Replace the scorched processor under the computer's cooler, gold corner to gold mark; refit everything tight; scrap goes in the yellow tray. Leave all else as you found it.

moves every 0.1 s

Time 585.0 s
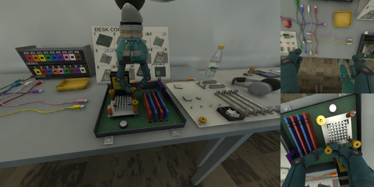C533 R495541320500600500401500510015t500483645i512516646m488515647e565467300 L395480314500600500599500514126t500575645i512426647m488426647e377445245 E492533

R500500500t500505500i500495500m500494500
Rt500505500i500495500m500499499
Rt500502499i500498499m500496498
R500501500500500500500t500508496i500494497m500491496
Rt500514493i500490495m500487495
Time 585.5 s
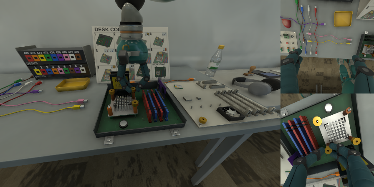C533 R495541320500600500401500515010t500486645i512513646m488513647e565467300 L395480314500600500599500514126t500575645i512426647m488426647e377445245 E492533

R500500500i500490496
hold
R500499500500496500500t500514494
R500499500500477500500i500490496m500488495e499497500
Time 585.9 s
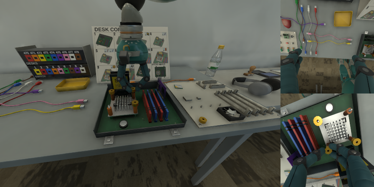C533 R495541320500600500400500509008t500487645i512512646m488512646e565467300 L395480314500600500599500514126t500575645i512426647m488426647e377445245 E492533

R500500501500456500500
R500500501500446499500t500514493i500489496
R499499501500444499500t500515493m500487495
R499499501500443499500e498498500
